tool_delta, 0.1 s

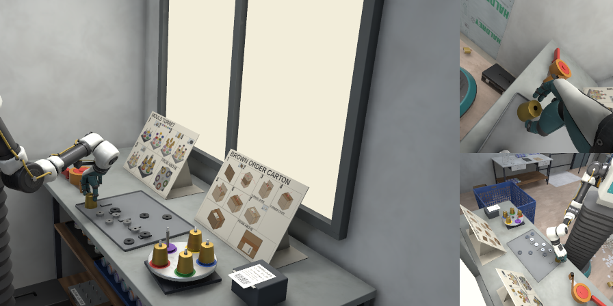R -482 775 1733, 0 100 0, -65 0 76, 51, tips 15 14 125, 23 80 126, 6 80 125, -10 40 66, -21 39 60. Base. Camera 827, 2 31 95, 100 -7 0

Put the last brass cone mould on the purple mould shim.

R501499507500500500501t500500500i500500500m500500500r500500500l500500500 B500500500
